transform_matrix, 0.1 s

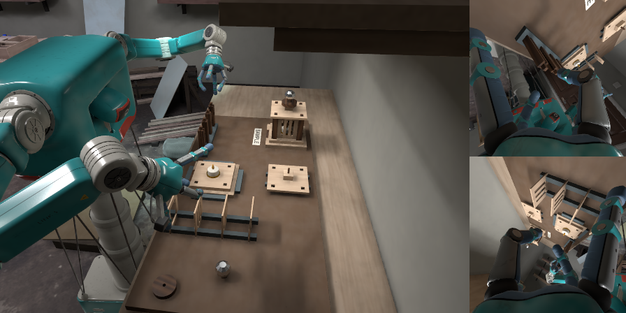R 407 -336 228, 46 54 -70, -76 65 0, 28, tips 0 -21 123, 94 0 110, 0 20 123, -94 0 110. L 390 288 177, -4 -67 -74, 100 -6 0, 44, tips 0 29 123, 96 0 109, 0 -28 123, -92 0 112. Camera 519 -827 671, -3 81 -59, 100 3 -1
right matrix: -0.461 -0.757 0.464 0.407 -0.533 0.653 0.537 -0.336 -0.710 0.000 -0.705 0.228; gripper: 0.028; thumb: 0.000 -0.021 0.123; index: 0.094 0.000 0.110; middle: 0.000 0.020 0.123; ring: -0.094 0.000 0.110
left matrix: 0.049 0.998 -0.041 0.390 0.740 -0.063 -0.670 0.288 -0.671 0.003 -0.741 0.177; gripper: 0.044; thumb: 0.000 0.029 0.123; index: 0.096 0.000 0.109; middle: 0.000 -0.028 0.123; ring: -0.092 0.000 0.112

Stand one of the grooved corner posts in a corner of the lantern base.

right matrix: -0.461 -0.757 0.463 0.407 -0.533 0.654 0.537 -0.336 -0.710 0.000 -0.705 0.227; thumb: 0.000 -0.022 0.123; index: 0.096 0.000 0.108; middle: 0.000 0.021 0.123; ring: -0.096 0.000 0.108
left matrix: 0.074 0.995 -0.064 0.389 0.737 -0.098 -0.668 0.279 -0.671 0.002 -0.741 0.151; middle: 0.000 -0.029 0.123; ring: -0.096 0.000 0.109
